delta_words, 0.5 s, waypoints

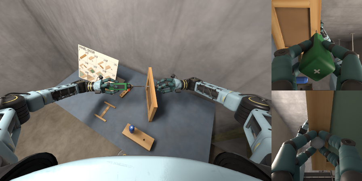R 142 479 365, -100 0 -6, 0 100 0, 2, tips 19 -7 130, 19 11 130, -19 11 130, -19 -9 130. L -117 478 362, 100 0 1, 0 -100 0, 18, tips 19 17 130, 19 -17 130, -19 -18 130, -19 18 130. Base. Head 0 55. Camera 719, 0 82 57, 100 0 0

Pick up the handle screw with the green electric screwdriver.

R left 4 near 1 close 2t499505498i503490495m503490496r503510495 L right 9 tipaway 0 close 15t499476489i503538476m503539475r503461474 B500500500 E501500
